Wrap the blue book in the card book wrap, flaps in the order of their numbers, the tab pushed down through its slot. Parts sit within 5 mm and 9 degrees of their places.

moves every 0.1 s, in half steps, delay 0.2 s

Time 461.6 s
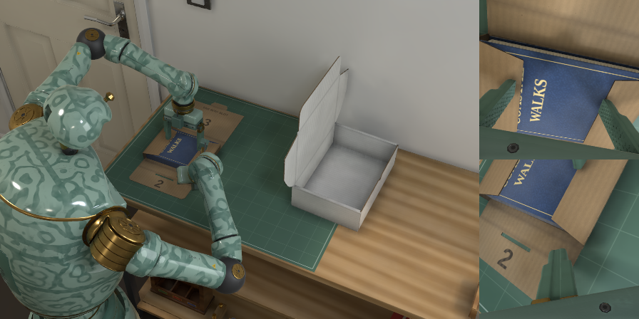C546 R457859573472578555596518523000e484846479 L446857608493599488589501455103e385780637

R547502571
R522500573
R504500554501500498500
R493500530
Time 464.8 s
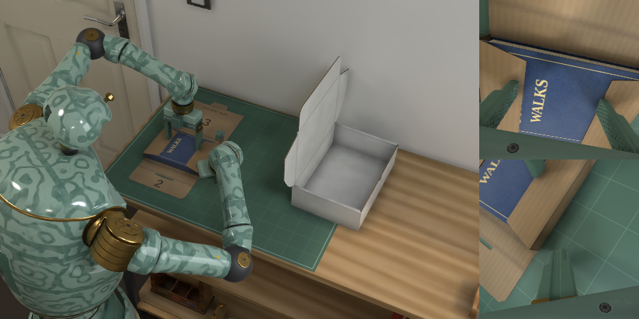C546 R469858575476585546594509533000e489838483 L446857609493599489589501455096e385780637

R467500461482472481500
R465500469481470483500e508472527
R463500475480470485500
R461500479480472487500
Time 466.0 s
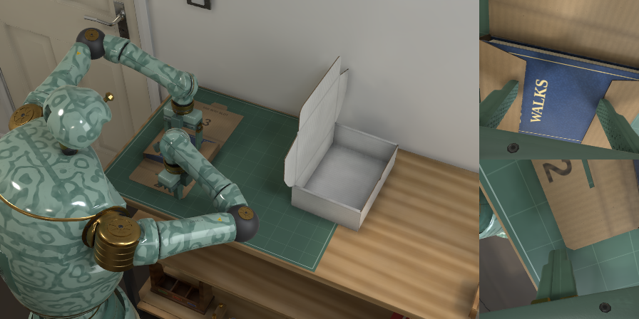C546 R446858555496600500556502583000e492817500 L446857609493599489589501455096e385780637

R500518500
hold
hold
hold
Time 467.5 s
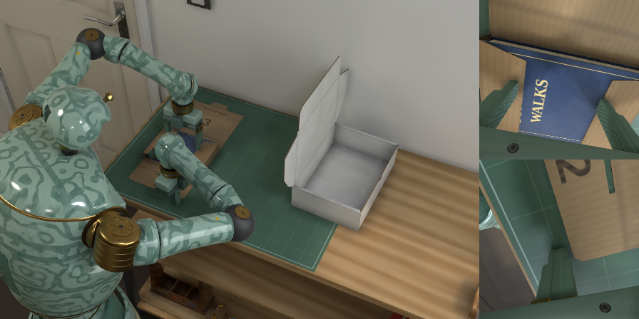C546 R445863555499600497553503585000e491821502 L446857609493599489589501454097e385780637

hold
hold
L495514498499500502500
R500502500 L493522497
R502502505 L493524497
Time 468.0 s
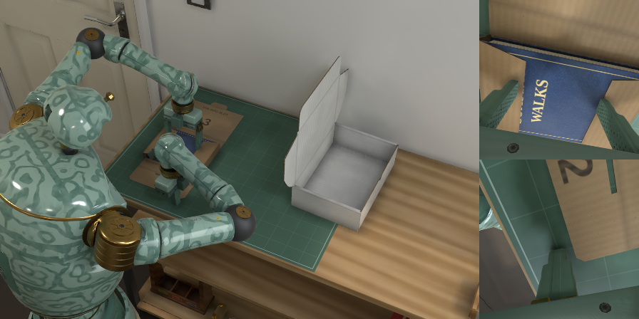C546 R445863555499600497553503585000e491821502 L446857609493599488589501454097e384780637

R503502508
R503500508
R502496505
R501494503
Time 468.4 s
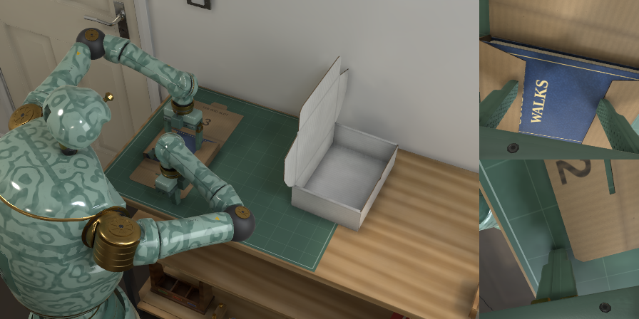C546 R445863555499600497553503585000e490821502 L446857609493599490589502454097e385780637

R499492502
R501492503
R501492503
R502490501
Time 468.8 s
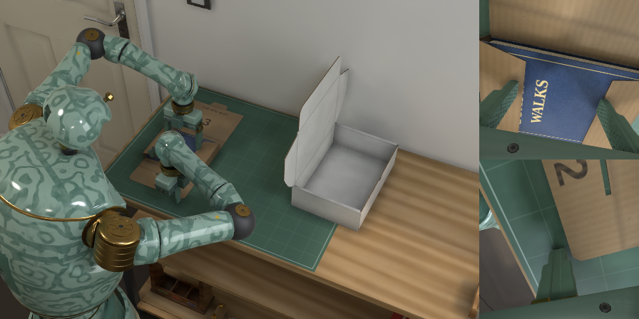C546 R445862556499600497553503585000e491820502 L446857609493599490589502454097e385780637

R502490501503500499500
R501488503
R500486504503500499500
R500490504503500499500
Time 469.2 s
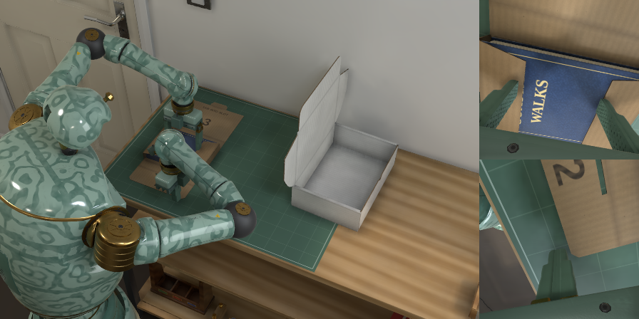C546 R446860556499600498553502585000e491818502 L446857609493599490589502454097e385780637

hold
R502500501
hold
hold
hold
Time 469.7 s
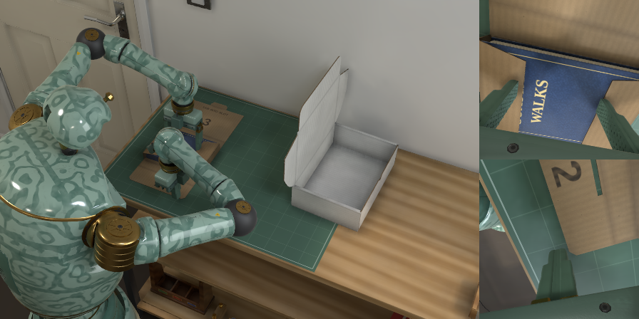C546 R446858556500600500553500585000e491817503 L446857609493599490589502454097e385780637

R493506486497500501500
R487512475495500502500
R491522481495500502500
R498528495e494530493
R505518509
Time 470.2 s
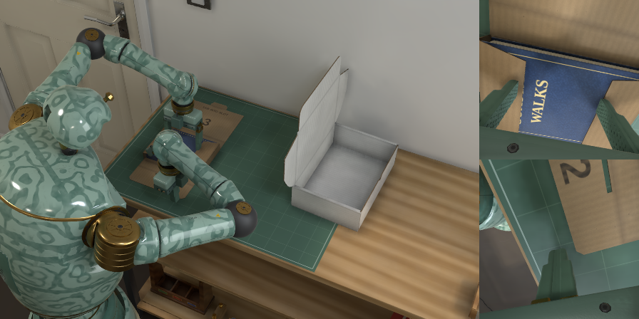C546 R444859554499600498553502585000e492817502 L446857609493599490589502454097e385780637

R508506517
R509502519
R506502516
R502500510
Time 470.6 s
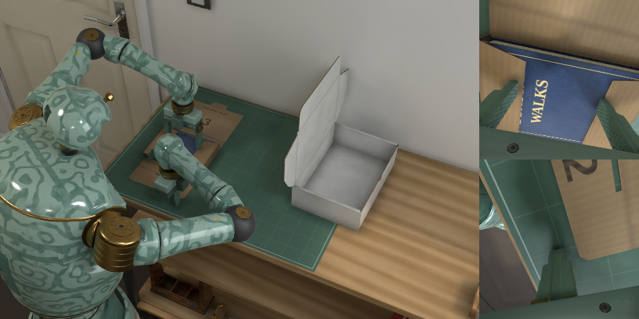C546 R445863554498600497553504585000e491821502 L446857609493599490589502454097e385780637

R500496504
R501494503
R502494501
R502492501
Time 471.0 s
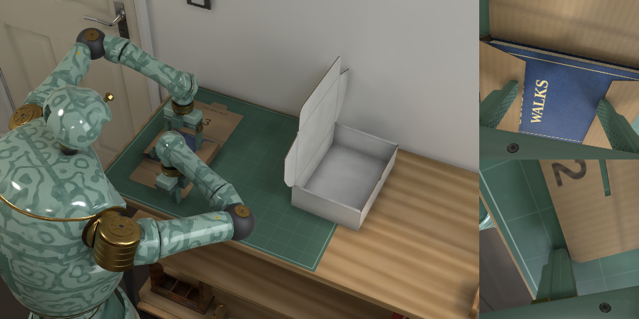C546 R446863556498600497553504585000e490821503 L446857609493599489589502454097e385780637

R499492502
R499490502502500501500
R501490503503500499500
R503488503503500497500
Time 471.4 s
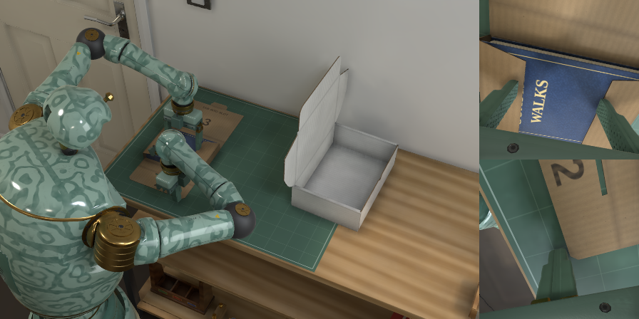C546 R446861556499600497553503585000e491819503 L446857609493599490589502454097e385780637

R503488503503500497500
R501492503503500499500
hold
hold
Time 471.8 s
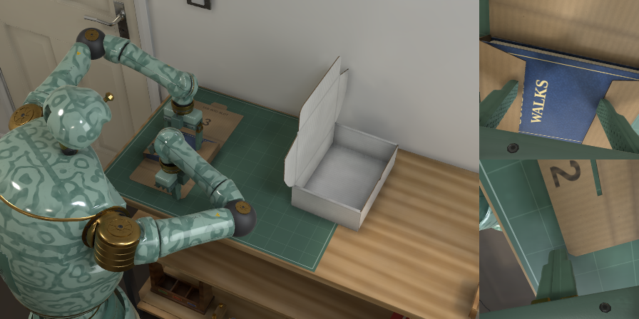C546 R446858557500600499553500585000e491817503 L446857609493599489589502454097e385780637

R495506487497500503500
R487512475494500504500
R491522481495500502500
R498526495
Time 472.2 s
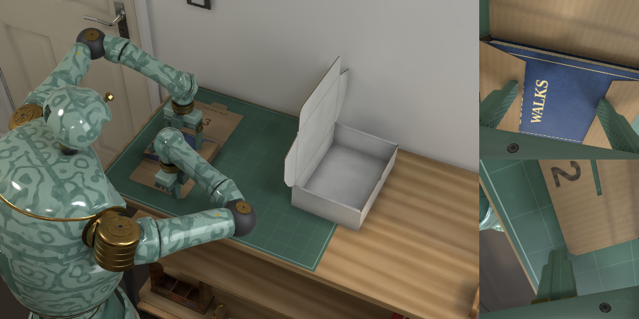C546 R445859556499600499553501585000e492817502 L446857609493599489589502454097e385780637

R505518509e492522499
R508506517
R509502519
R505502513
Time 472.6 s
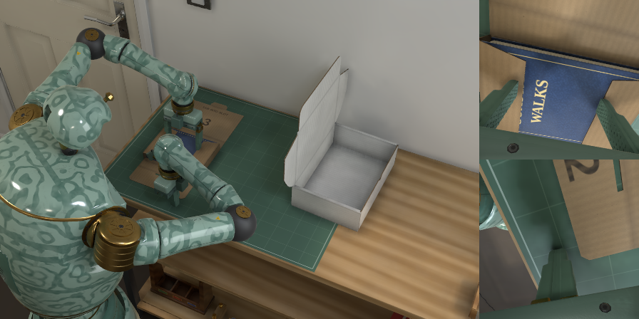C546 R445863554498600497553504585000e491821501 L446857609493599490589502454097e385780637

R503500508
R502496505
R501494503
R499494502
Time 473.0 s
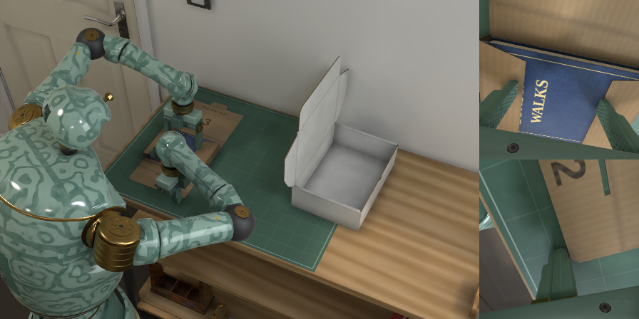C546 R446863556498600497553504585000e490821502 L446857609493599490589502454097e385780637

R499492502
R501492503
R502490501503500499500
R502490501
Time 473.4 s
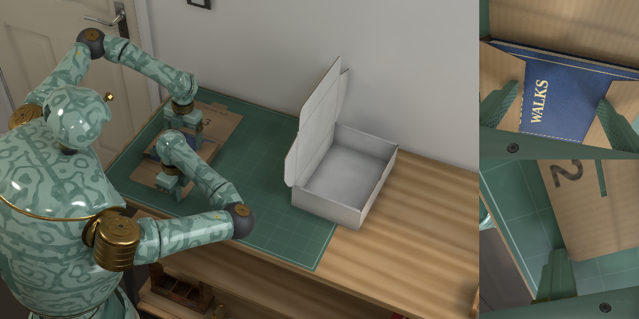C546 R446861557498600497553504585000e490820503 L446857609493599490589502454097e385780637

R501488503503500499500
R502488505503500497500
R503492503
R501496503
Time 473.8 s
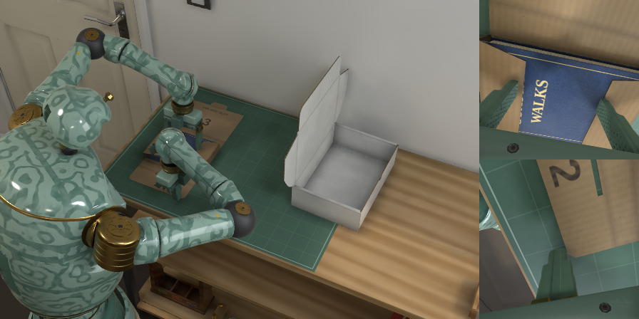C546 R446859557499600499553502585000e491818503 L446857609493599490589502454097e385780637

hold
hold
R497508492497500503500
R494516484494500504500
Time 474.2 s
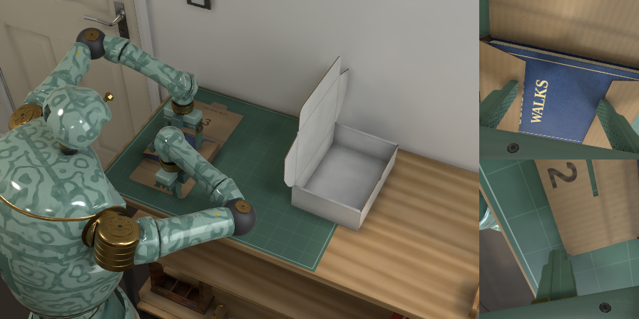C546 R446858557500600500553500585000e491817503 L446857609493599489589502454097e385780637

R494524489
R496526498
R502516505
R506504511
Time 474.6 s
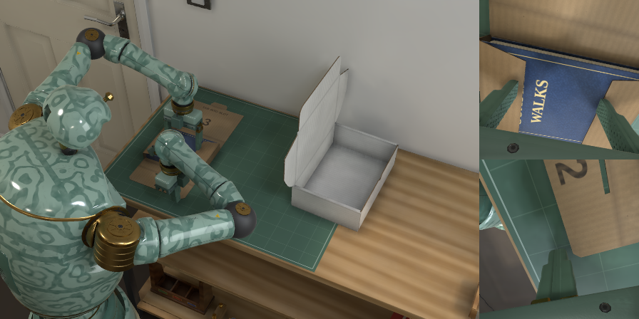C546 R445861555499600497553503585000e491819502 L446857609493599490589502454097e385780637

R507502514e496510505
R506502511
R503500508
R503496508500500500500
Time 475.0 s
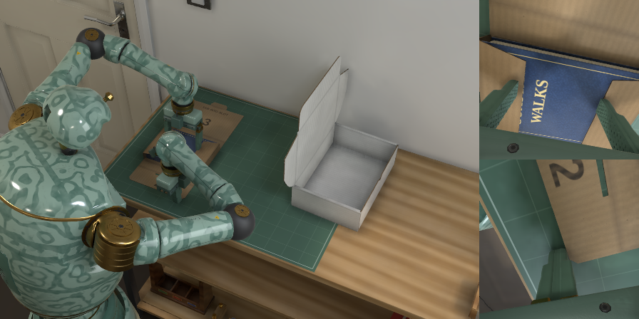C546 R446863557499600497553503585000e490821503 L446857609493599490589502454097e385780637

R504494506
R504492506
R504492506
R504492506
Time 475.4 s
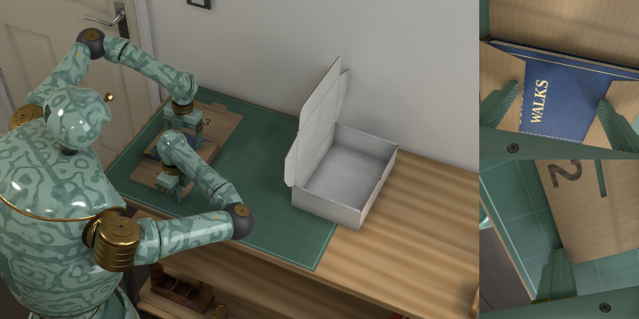C546 R446862557498600496552505585000e490820503 L446857609493599490589502454097e385780637

R503490508503500497500
R503488508505500498500
R505486509505502498500
R505486509505502498500
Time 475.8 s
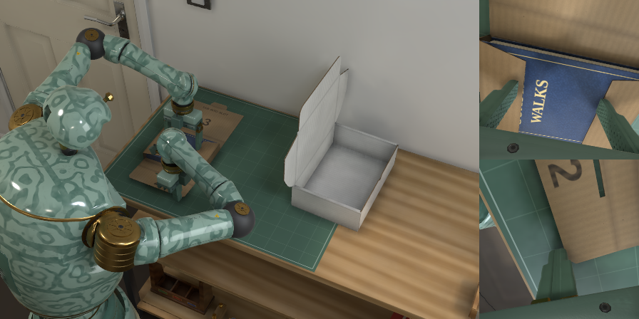C546 R446861557498600496552504585000e490819503 L446857609493599490589502454097e385780637

R505490509505500498500
hold
hold
hold
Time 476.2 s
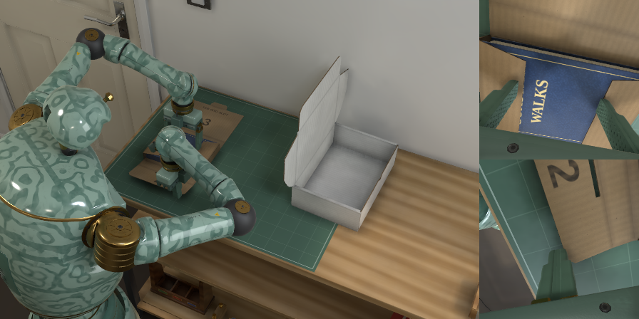C546 R446858558499600499552502585000e491817503 L446857609493599490589502454097e385780637

R503494508503502497500
R504490511505502498500
R505490513505500498500
R507490514506500496500
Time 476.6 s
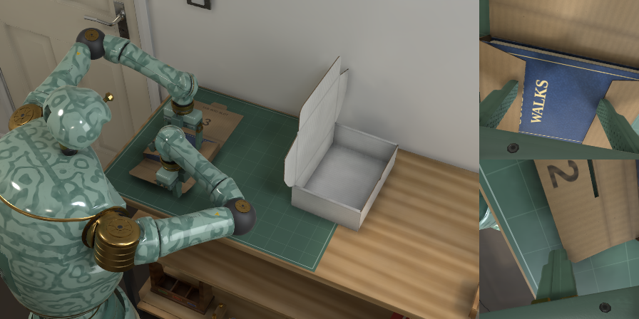C546 R447857558500600500552500585000e491817504 L446857609493599490589502454097e385780637

R507488514508502497500
R506486511505504498500
R504488511503516499500
R501490512502530501500e499488506
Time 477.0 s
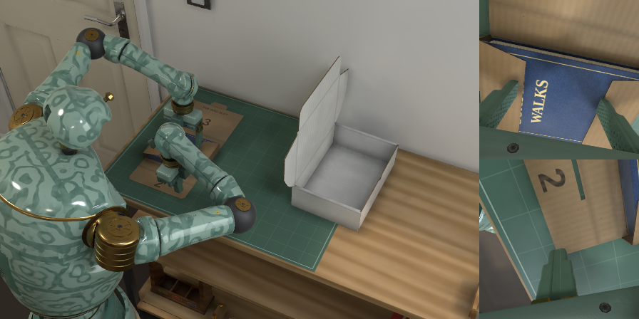C546 R448855560502600504553496585000e491815504 L446857609493599489589502454097e385780637

R501492512502536501500
R503490512502538501500
R503492512501538503500
R502494514501538503500
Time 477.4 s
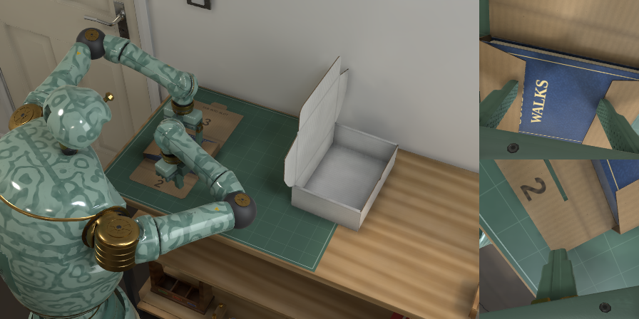C546 R448853563503600505570495571000e491812505 L446857609493599489589502454097e385780637

R502494514501538503500
R504496515502538501500
R505506518506536501500e500504500
R507514523513536501500e498524495
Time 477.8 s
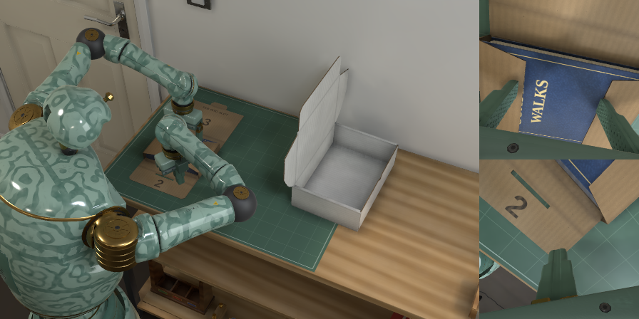C546 R449851565502600505588496548000e491807507 L446857609493599489589502454097e385780637

R509520524515534505500e501534487
R508524521518532508500
R503528512520528515500
R499526506519524522500
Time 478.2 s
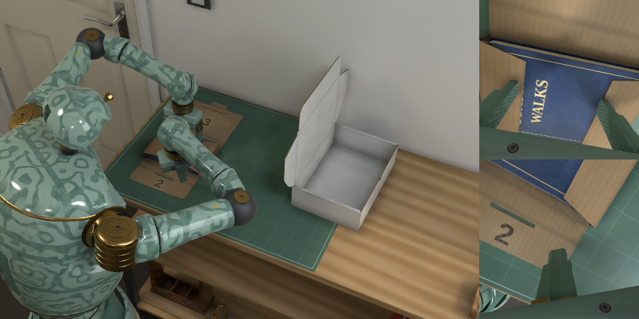C546 R450854570502599513597495523000e491811506 L446857609493599489589502454097e385780637

R501512503514522528500
R503494503508520532500
R505484509502518534500
R505482513500518535500
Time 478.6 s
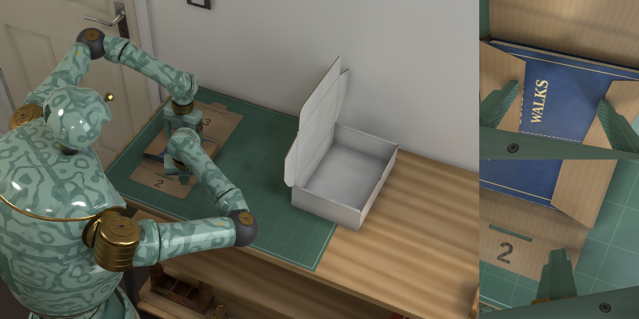C546 R451858571489596526599510504000e492821498 L446857609493599489589502454097e385780637

R509482519500518535500
R512482523500518535500
R514484528500518535500
R517486531501518533500
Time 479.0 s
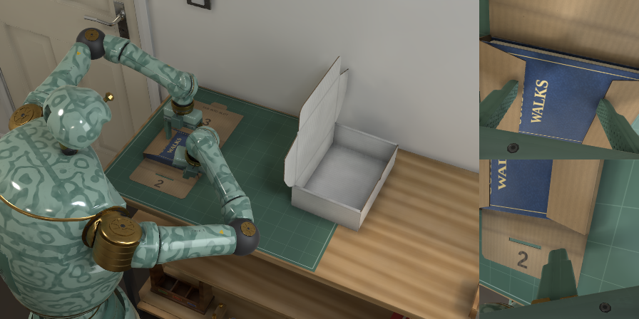C546 R453854574468590529593536491000e493824493 L446857609493599489589502454097e385780637

R516490529501516527500
R511496525502512521500
R510498522501510518500
R512498523501510518500
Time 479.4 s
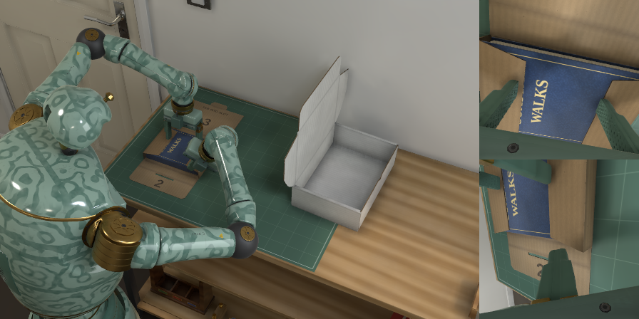C546 R456851580453581535581555481000e492827493 L446857609493599489589502454097e385780637

R516506529503514523500
R518512534507518529500
R516512529508520532500
R512512518506520531500
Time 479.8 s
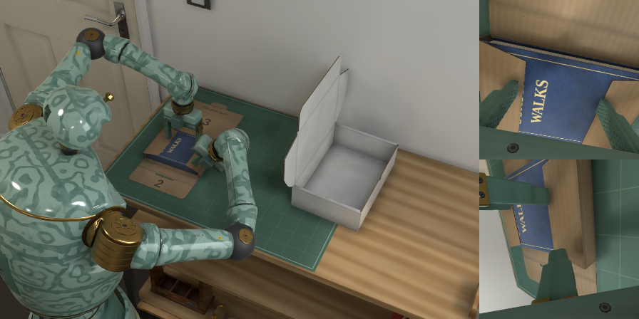C546 R459852586444572541569568475000e490830494 L446857609493599489589502454097e385780637

R507510510498520525500
R505508504491518520500
R501506503493510510500
hold
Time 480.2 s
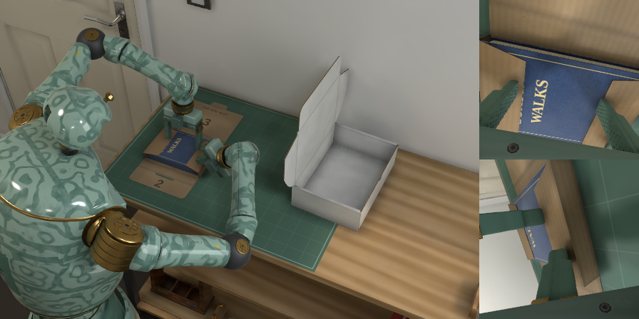C546 R461854589437558551548581467000e487836491 L446857609493599490589502454097e385780637

hold
R498488490500492496500
R494474478502484490500e509486500
R490474474503476484500
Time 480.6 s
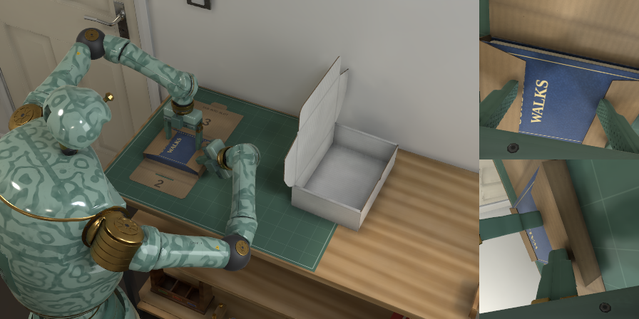C546 R461854589436557552545582464000e487837491 L446857609493599490589502454097e385780637

R487490475504470480500
R487498475504468480500
R487502475504468480500
R488504477504468480500
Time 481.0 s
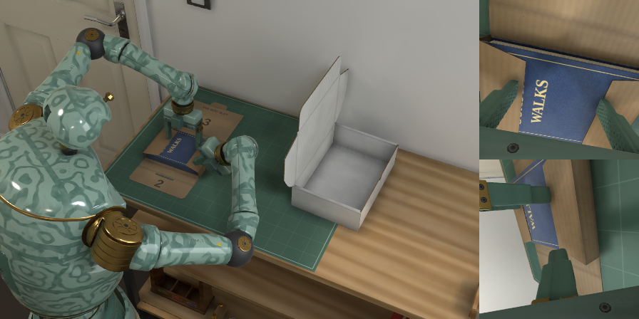C546 R459850583435564541561576477000e489833491 L446857609493599489589502454097e385780637

R488504477504468480500
R488504477505468478500
R488504477505468478500
R488504477503468479500
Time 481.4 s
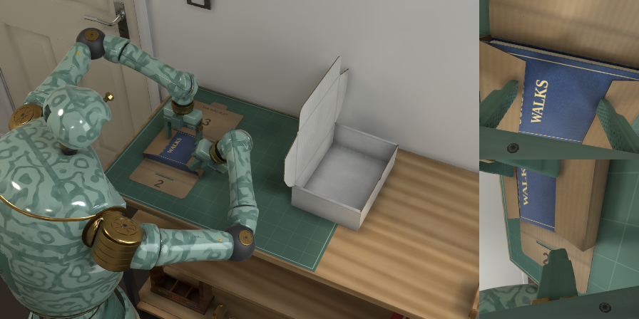C546 R456851578437573528575566496000e490830493 L446857609493599489589502454097e385780637

R491504476503468479500
R493504477504468480500
R490504478504468480500
R490502478504468480500
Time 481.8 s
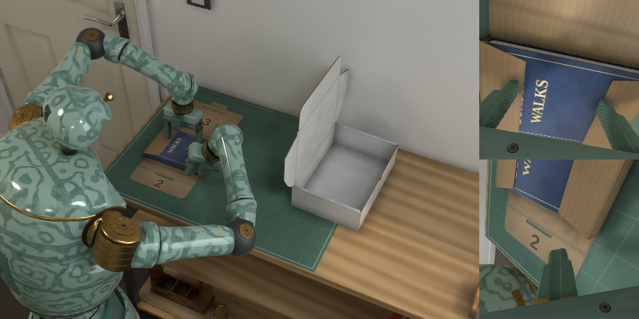C546 R453851573445582516583553517000e491827495 L446857609493599489589502454097e385780637

R490502478504468480500
R492502479504468480500e500492511
R492504479503470479500
R492504479504468480500
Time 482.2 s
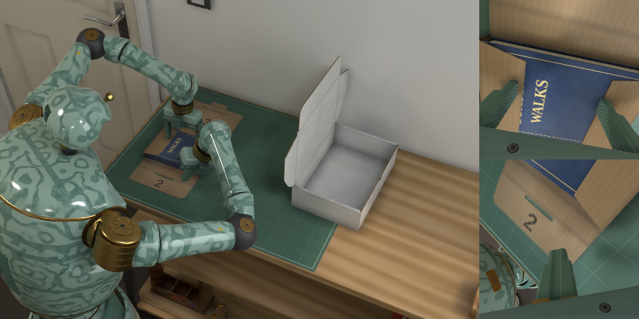C546 R451852568455589507583539539000e492823496 L446857609493599489589502454097e385780637

R492502479504468480500
R492502479504468480500
R491502481505468478500
R493502482505470478500
